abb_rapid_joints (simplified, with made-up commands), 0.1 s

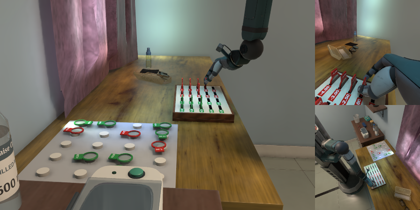R joints 26 62 114 -51 46, 582 -213 64, 56 21 -80, 48 -87 11, 8, tips 16 30 124, 16 62 126, 7 45 63. Torso joints 714. Base. Camera 85 833 354, 54 -77 -33, -82 -58 0
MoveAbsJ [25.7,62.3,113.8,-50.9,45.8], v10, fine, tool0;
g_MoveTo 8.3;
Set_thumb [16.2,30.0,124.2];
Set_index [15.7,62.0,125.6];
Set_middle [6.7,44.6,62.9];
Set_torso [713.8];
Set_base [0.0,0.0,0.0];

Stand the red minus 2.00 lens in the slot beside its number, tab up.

MoveAbsJ [25.8,62.5,113.7,-50.9,45.8], v20, fine, tool0;
g_MoveTo 6.7;
Set_thumb [16.2,29.0,124.3];
Set_index [15.7,63.0,125.6];
Set_middle [6.7,44.1,63.1];
